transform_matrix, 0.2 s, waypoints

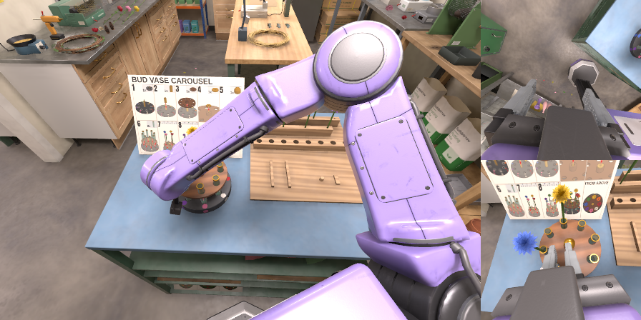R 526 -33 172, 67 -20 -71, -24 -97 4, 18. L 373 454 443, 0 0 -100, 0 -100 0, 94. Base. Head -23 50. Camera 121 -29 636, 60 -25 -76, -38 -92 0
right matrix: 0.697 -0.245 0.674 0.526 -0.150 -0.969 -0.196 -0.033 0.701 0.036 -0.713 0.172; gripper: 0.018
left matrix: 1.000 -0.001 0.001 0.373 -0.001 -1.000 -0.001 0.454 0.001 0.001 -1.000 0.443; gripper: 0.094
base: 0.000 0.000 0.000
head: -0.393 0.867

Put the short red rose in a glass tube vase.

right matrix: 0.680 -0.336 0.652 0.544 -0.216 -0.941 -0.260 -0.108 0.701 0.036 -0.713 0.175
left matrix: 1.000 0.000 0.001 0.374 0.000 -1.000 0.001 0.453 0.001 -0.001 -1.000 0.443
